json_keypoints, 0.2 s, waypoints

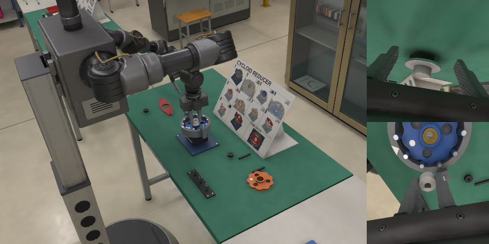R 434 -53 165, 0 -1 -100, 99 -14 0, 24. L 610 398 36, 12 -60 -79, 98 20 0, 90. Base. Camera -126 -1241 1116, 31 75 -59, 89 -45 -9
{"right": {"points": [434.0, -52.4, 284.6, 411.6, -50.0, 164.6, 455.6, -56.1, 164.5]}, "left": {"points": [595.1, 470.7, 131.0, 663.8, 409.5, 36.2, 555.7, 387.4, 36.3]}, "base": [0.0, 0.0, 0.000]}

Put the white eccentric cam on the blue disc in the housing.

{"right": {"points": [454.4, -2.7, 274.4, 444.5, -3.3, 154.4, 464.3, -0.7, 154.4]}, "left": {"points": [595.3, 470.2, 131.1, 664.0, 409.0, 36.3, 555.9, 387.0, 36.5]}}
